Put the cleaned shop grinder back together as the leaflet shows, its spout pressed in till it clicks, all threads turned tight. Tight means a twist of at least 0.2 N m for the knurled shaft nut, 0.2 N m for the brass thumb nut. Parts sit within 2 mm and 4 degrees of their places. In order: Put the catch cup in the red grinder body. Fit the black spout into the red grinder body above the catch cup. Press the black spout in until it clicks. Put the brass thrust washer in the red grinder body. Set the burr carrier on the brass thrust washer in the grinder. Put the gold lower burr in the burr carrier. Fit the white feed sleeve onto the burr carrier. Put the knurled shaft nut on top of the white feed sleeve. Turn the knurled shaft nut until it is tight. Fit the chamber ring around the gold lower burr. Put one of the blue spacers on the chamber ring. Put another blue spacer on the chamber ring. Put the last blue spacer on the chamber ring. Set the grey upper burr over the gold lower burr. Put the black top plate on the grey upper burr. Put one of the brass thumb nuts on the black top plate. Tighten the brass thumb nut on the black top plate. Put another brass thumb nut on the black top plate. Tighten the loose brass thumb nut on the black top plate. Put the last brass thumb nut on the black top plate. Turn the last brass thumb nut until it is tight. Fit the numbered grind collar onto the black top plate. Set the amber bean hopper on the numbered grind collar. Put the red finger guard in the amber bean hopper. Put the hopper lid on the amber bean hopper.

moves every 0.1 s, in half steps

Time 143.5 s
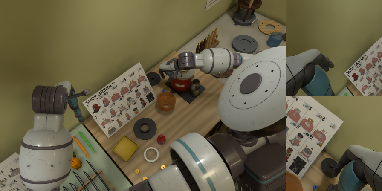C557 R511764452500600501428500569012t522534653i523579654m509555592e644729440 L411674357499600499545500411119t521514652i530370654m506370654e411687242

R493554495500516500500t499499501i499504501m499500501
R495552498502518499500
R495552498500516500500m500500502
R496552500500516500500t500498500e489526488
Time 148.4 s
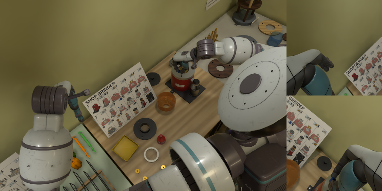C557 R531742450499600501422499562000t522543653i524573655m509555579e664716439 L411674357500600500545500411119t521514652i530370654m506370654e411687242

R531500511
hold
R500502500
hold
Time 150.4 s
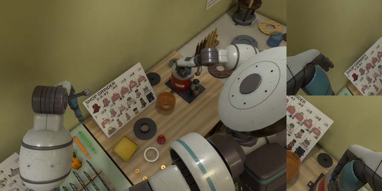C557 R535754451494600504422493562000t522543653i524573656m509555579e674719432 L411674357500600499545500411119t521514652i530370654m506370654e411687242

Rt501511497i502488496
Rt501504499i501496499
Rt500499500i500501500
hold
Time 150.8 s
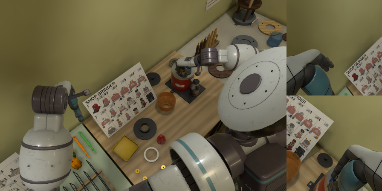C557 R535754451494600504422493562002t522542653i524575656m509555579e674719432 L411674357500600499545500411119t521514652i530370654m506370654e411687242

Rt500499500
Rt500499500i500501500
Rt500497500i499503500
Rt500493500i499508499m500500502
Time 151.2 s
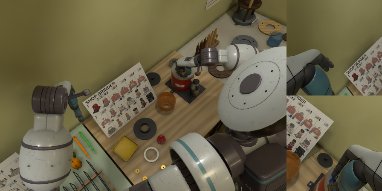C557 R535754451494600504422493562006t522540653i523577656m509555579e674719432 L411674357500600499545500411119t521514652i530370654m506370654e411687242

Rt500492500i499506499m500500505
Rt500495500m500497507
R500498500t500499500i500501500m500499509
R500482500t500501500i500499500m500501506
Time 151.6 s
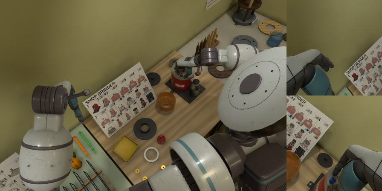C557 R536754451494600504422493562013t522534653i523582655m509553588e674719432 L411674357500600499545500411119t521514652i530370654m506370654e411687242

R501464497t500499500i500501500m500501505
R500454491500496500500t500499500
R497456481500490500500m500500503
R495476462499478498500
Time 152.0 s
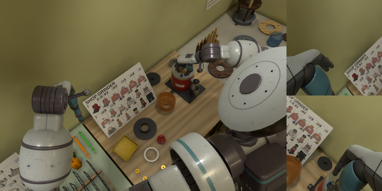C557 R535745449494600504419493559015t521533653i523583655m509554591e673716434 L411674357499600499545500411119t521514652i530370654m506370654e411687242

R492498443499468498500
R491508432497464499500e504496500
R490512431497464499500e498498501
R490512431499464498500e496502502
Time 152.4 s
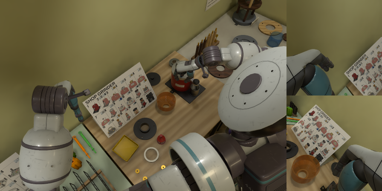C557 R533746433495600502406495533015t521533653i523583655m509554592e673716434 L411674357499600499545500411119t521514652i530370654m506370654e411687242

R492516430499462498500
R492516430497462499500
R490518431497462499500
R490520431497462499500
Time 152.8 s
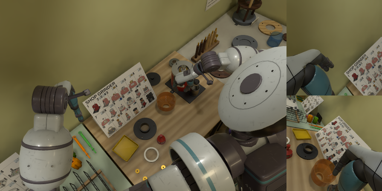C557 R531750418496600500400496505015t521533653i523583655m509554592e670718435 L411674357499600499545500411119t521514652i530370654m506370654e411687242

R490522431499464498500
R491524432499464498500
R491526432499462498500
R491526432499462498500
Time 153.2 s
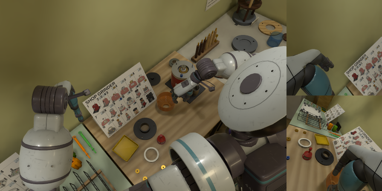C557 R528755403497600499403497477015t521533653i523583655m509554592e664722436 L411674357499600499545500411119t521514652i530370654m506370654e411687242

R491528432499462498500e465518510
R490532435500464500500e462518509
R490534435500464500500e458524507
R492534434499462498500
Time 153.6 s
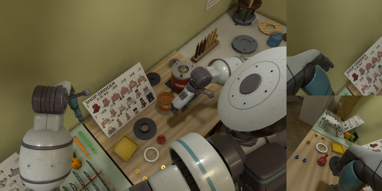C557 R526763388498600499413498451015t521533653i523583655m509554592e656727438 L411674357499600499545500411119t521514652i530370654m506370654e411687242

R491536437499462498500
R491538437499464498500
R491540437499464498500
R491540437500464500500
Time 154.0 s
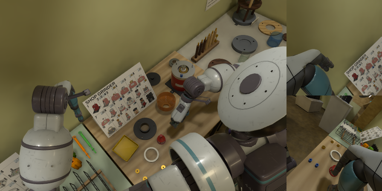C557 R524771374499600499430499428015t521533653i523583655m509554592e644733439 L411674357499600499545500411119t521514652i530370654m506370654e411687242

R491540437502462499500
R493542436502462499500
R492542438500464500500
R493542440500466500500
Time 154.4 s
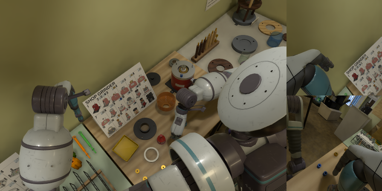C557 R522781361500600500453500412015t521533653i523583655m509554592e631740438 L411674357499600499545500411119t521514652i530370654m506370654e411687242

R493538445502468499500
R493530458502474499500
R496520472499482498500
R500510487
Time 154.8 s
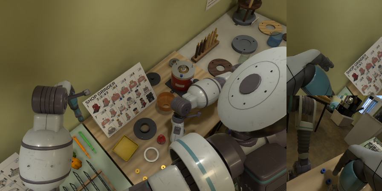C557 R521787352501600500469500405015t521533653i523583655m509554592e620744436 L411674357499600499545500411119t521514652i530370654m506370654e411687242

R500502496500498500500
hold
hold
R495514496
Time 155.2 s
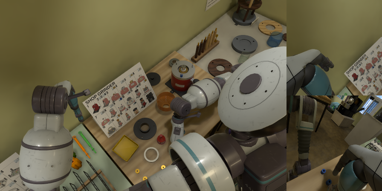C557 R521787352500600501469501405015t521533653i523583655m509554592e620745436 L411674357499600499545500411119t521514652i530370654m506370654e411687242

R493530490
R494540489498500501500
R496542493e505514488
R498536496e505508493
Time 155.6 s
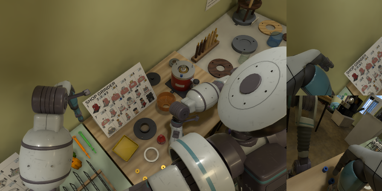C557 R519796350500600500469500405015t521533653i523583655m509554592e620748433 L411674357499600500545500411119t521514652i530370654m506370654e411687242

R499526498
hold
Rt500501500i500499500
Rt500504500i500496500
R501508502
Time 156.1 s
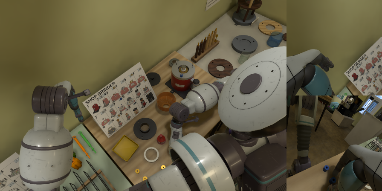C557 R519797350500600500469500405014t521533653i523582655m509554592e620749432 L411674357500600499545500411119t521514652i530370654m506370654e411687242

Rt500505500i501495500
Rt500504500i501495500
Rt500504500i501494500
Rt500504500i501493500
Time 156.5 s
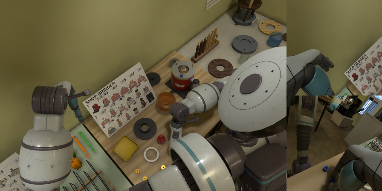C557 R519797350500600499469499405008t522539653i523580656m509554592e620749432 L411674357500600500545500411119t521514652i530370654m506370654e411687242

Rt500504500i501492499
Rt500504500i501491499
Rt499504500i501490499
Rt499504500
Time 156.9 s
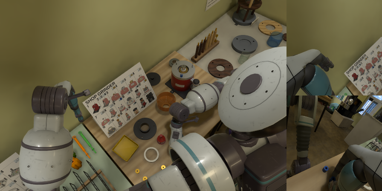C557 R519797350500600498469498405002t522543653i523577656m509554592e620749432 L411674357499600500545500411119t521514652i530370654m506370654e411687242

Rt500500499i501493499
Rt501505498i502488496m500500499
Rt502511496i503483494m500499496
R502508504t502515495i504481493
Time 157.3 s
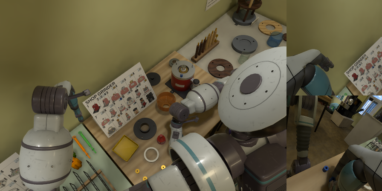C557 R519797350500600499469499405000t522544653i524574656m509554590e620749432 L411674357499600500545500411119t521514652i530370654m506370654e411687242

R503492505i503482494m500500496
R502474508502504499500m500500496
R501452520502512499500m500500496
R503440535502522499500m500500496
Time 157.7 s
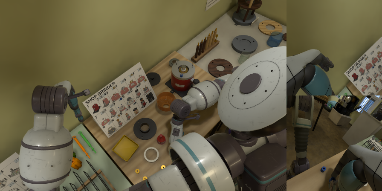C557 R520790353500600500463500407000t522544653i524573655m509554585e621747434 L411674357500600500545500411119t521514652i530370654m506370654e411687242

R504432550500530500500
R505430563500534500500m500500496
R505430572500536500500
R504430575500538500500
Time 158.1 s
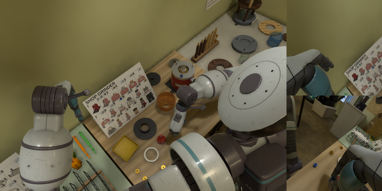C557 R521774367500600500440500420000t522544653i524573655m509554581e632739438 L411674357500600500545500411119t521514652i530370654m506370654e411687242

R504434580500538500500t502514496i503484495m500501498
R505438581500536500500e554450516
R505440586500536500500
R503444587500536500500
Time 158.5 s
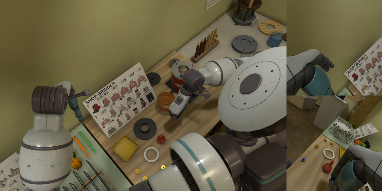C557 R522762383500600499422499437000t522544653i525573656m509555579e644728441 L411674357500600500545500411119t521514652i530370654m506370654e411687242

R504448588502538499500
R505450590502538499500
R505454593500536500500
R506458595500536500500
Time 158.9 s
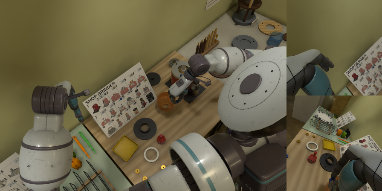C557 R523750403500600499408500461000t522544653i525573656m509555579e654720442 L411674357500600500545500411119t521514652i530370654m506370654e411687242

R506464595502536499500
R506466596502536499500e532466501
R506472596503536501500e530468500
R507478598503538501500e526476497
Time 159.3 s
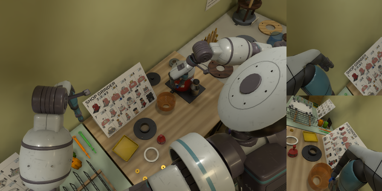C557 R526742426500600500400500491000t522544653i525573656m509555579e661713441 L411674357500600500545500411119t521514652i530370654m506370654e411687242

R506482596500538500500e519484497
R506486599500536500500e514486497
R505494597502536499500e509490500
R505500597502536499500e509494500
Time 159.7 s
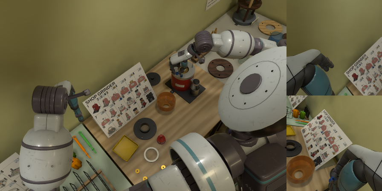C557 R527740448500600499402500519000t522544653i525573656m509555579e664710441 L411674357500600499545500411119t521514652i530370654m506370654e411687242

R506504596503536501500
R506506596503536501500
R506510592502536499500
R504512584502534499500t503515495m500501499
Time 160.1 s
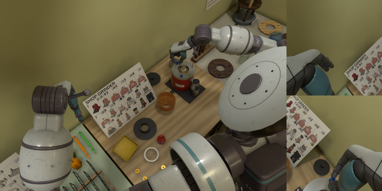C557 R529741469500600499411500545000t522544653i525573656m509555579e664710441 L411674357499600500545500411119t521514652i530370654m506370654e411687242

R503512564502526499500
R500510543502516499500
R500506521503508501500
hold
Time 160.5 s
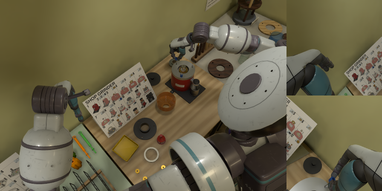C557 R529742477499600499416500555000t523544653i525573656m509556579e662711442 L411674358499600499545500411119t521514652i530370654m506370654e411687242

R502500499502500499500
hold
hold
R502506499504500503500
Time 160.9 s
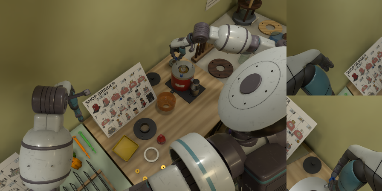C557 R530742477500600500416499555000t523544653i525573656m509556579e662711442 L411674357500600499545500411119t521514652i530370654m506370654e411687242

R504510498507500505500
R505510497508500507500e522502490
R505508497508500507500e522500490
R504510500
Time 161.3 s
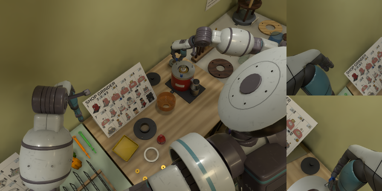C557 R530744477496600506416493555000t523544653i525573656m509556579e666712440 L411674357500600500545500411119t521514652i530370654m506370654e411687242

R500512500501500502500
R498514501
R500516500
R500518500
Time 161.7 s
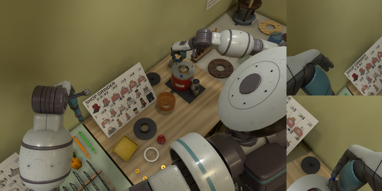C557 R530748477495600506417492555000t523544653i525573656m509556579e667713439 L411674357500600499545500411119t521514652i530370654m506370654e411687242

R499518498
R499520498
R499522498
R499522498
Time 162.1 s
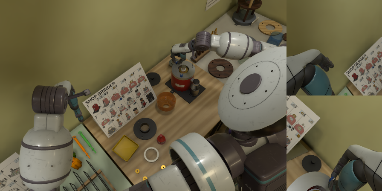C557 R530752477495600506417492555000t523544653i525574656m509556579e667715438 L411674358499600499545500411119t521514652i530370654m506370654e411687242

R500518500
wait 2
R499500498
hold
Rt501511497i501487496
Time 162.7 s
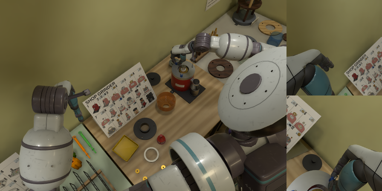C557 R530754477495600506417492555000t523544653i525574656m509556579e667716438 L411674357499600499545500411119t521514652i530370654m506370654e411687242

Rt500504499i500496499
Rt500499500i501500500
Ri501501500
Rt500499500
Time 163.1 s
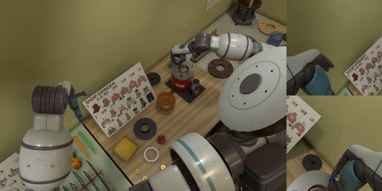C557 R530754477495600506417492555003t522543653i525575656m509556579e667716438 L411674357499600499545500411119t521514652i530370654m506370654e411687242

Rt501499500i500501500
Rt501497500i500502500
Rt501492500i499507499m500499504
Rt499490500i498506499m500498508
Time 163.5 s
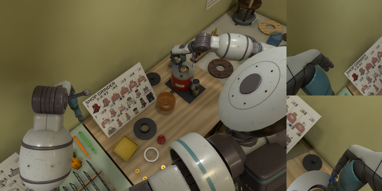C557 R530754477495600506417492555007t523540653i524578656m509556579e667716438 L411674357500600499545500411119t521514652i530370654m506370654e411687242

Rt499491500i499503499m500498509
R500498500t499498501m500499509
R501482502t499502501i500499500m500500506
R500464500t499501500i499501500m500500503
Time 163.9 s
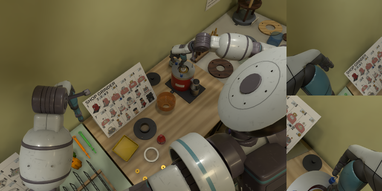C557 R530753477495600506417492555015t522532653i523581655m509553590e667715438 L411674357500600499545500411119t521514652i530370654m506370654e411687242

R499450494500496500500m500501502
R499446485500492500500
R498454462500482500500i500501500e506474506
R496466438499472498500
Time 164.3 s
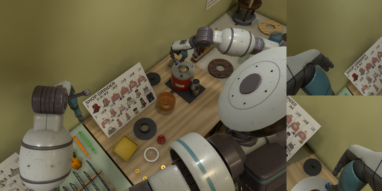C557 R530742472494600506413492548015t521533653i523583655m509554592e667711439 L411674357500600499545500411119t521514652i530370654m506370654e411687242

R495476423499466498500
R494482417497462499500
R492488413497462499500
R494492412497462499500
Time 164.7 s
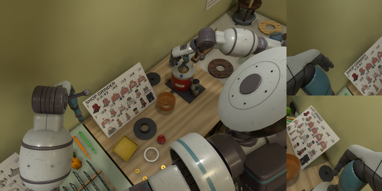C557 R528737455494600504403493523015t521533653i523583655m509554592e668709439 L411674357500600499545500411119t521514652i530370654m506370654e411687242

R493498411497462499500
R492502409496464497500e487500505
R492508409498464496500
R492512409499462498500
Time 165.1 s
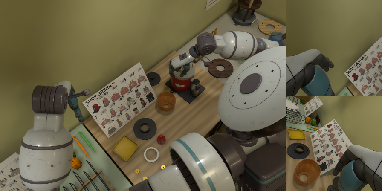C557 R526737435495600503400495496015t521533653i523583655m509554592e666710440 L411674357499600500545500411119t521514652i530370654m506370654e411687242

R494520408497462499500
R495520410497462499500
R493524411498462496500
R493528411499462498500
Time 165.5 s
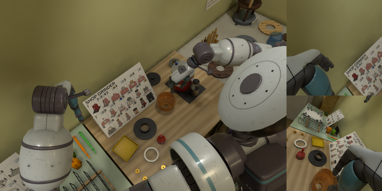C557 R525741418495600501404495471015t521533653i523583655m509554592e660714441 L411674357499600499545500411119t521514652i530370654m506370654e411687242

R494534412499464498500e463522506
R497538413499464498500
R497540415499464498500
R498542417499464498500
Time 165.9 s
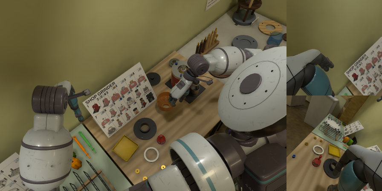C557 R523750396496600500418497443015t521533653i523583655m509554592e651720442 L411674357499600499545500411119t521514652i530370654m506370654e411687242

R499546419499462498500
R499548419499462498500
R500550420499464498500
R501552422499464498500e447534494
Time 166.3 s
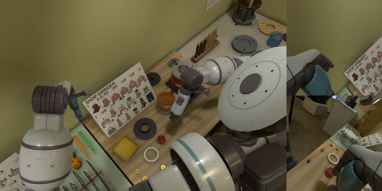C557 R523759380498600499434498424015t521533653i523583655m509554592e640729442 L411674357499600499545500411119t521514652i530370654m506370654e411687242

R503556421499464498500e446534493
R506556422502464499500
R508558423502464499500
R509558425500464500500
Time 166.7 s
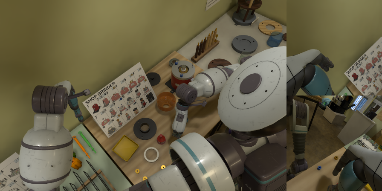C557 R524774361499600500461500408015t521533653i523583655m509554592e628737440 L411674357499600499545500411119t521514652i530370654m506370654e411687242

R510556426500466500500
R510552431502468499500
R509542445502476499500
R507528462500486500500
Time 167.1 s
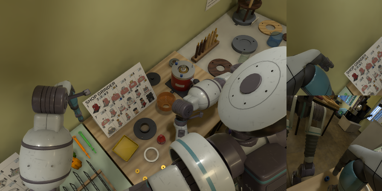C557 R526785347499600501483501401015t521533653i523583655m509554592e618745435 L411674357499600499545500411119t521514652i530370654m506370654e411687242

R504514482500492500500
hold
R500500500
hold
R499502498
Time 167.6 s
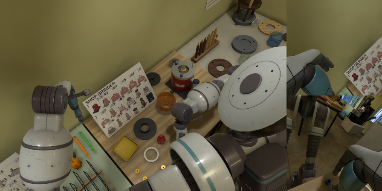C557 R526787344499600501487501401015t521533653i523583655m509554592e616746434 L411674357499600499545500411119t521514652i530370654m506370654e411687242

R499514494497502499500
R499528489
R499540489499500498500
R498542492
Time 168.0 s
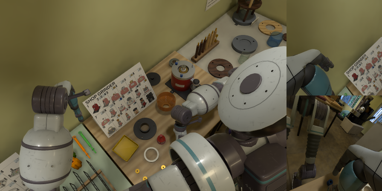C557 R526792342500600499486500401015t521533653i523583655m509554592e617749432 L411674357499600499545500411119t521514652i530370654m506370654e411687242

R498534496
R499524498
R500514500
Rt500502500i500498500
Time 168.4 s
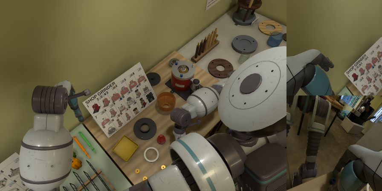C557 R526797342500600499486499401015t521533653i523582655m509554592e617751431 L411674357499600500545500411119t521514652i530370654m506370654e411687242

Rt500505500i500495500
hold
Ri501494500
Rt500505500i501494500
